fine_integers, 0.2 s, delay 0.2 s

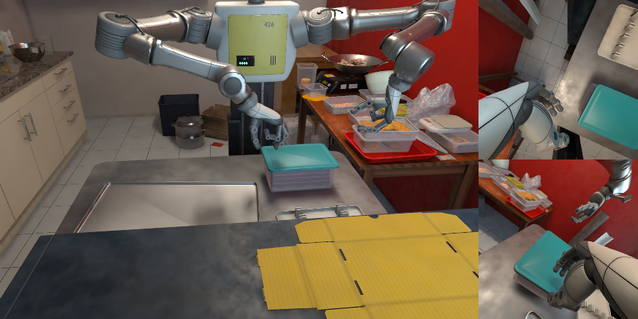R 485 -1 147, 0 0 -100, -5 100 0, 40, tips 14 22 134, 26 78 135, 7 79 135, -11 44 71. L 439 299 202, -44 -74 -50, -15 -49 86, 44, tips 14 -21 134, 26 -81 136, 7 -81 135, -11 -44 71. Base. Camera 1420 -133 614, -87 4 -48, 5 100 -1
48548,-135,14749,830,-31385,20,3993,1393,2242,13425,2556,7814,13538,656,7895,13515,-1079,4351,7101,43861,29905,20174,20783,-4421,-3970,4395,1367,-2095,13449,2608,-8103,13562,668,-8117,13536,-1073,-4377,7096,0,0,0

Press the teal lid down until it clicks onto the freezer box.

46899,8475,13792,836,-31387,-241,3994,1407,2231,13426,2558,7809,13540,654,7890,13519,-1079,4352,7091,43183,31131,21531,20766,-4429,-4032,5933,1193,-1254,13444,2608,-8730,13549,668,-8850,13535,-1076,-4397,7072,-4,-5,0
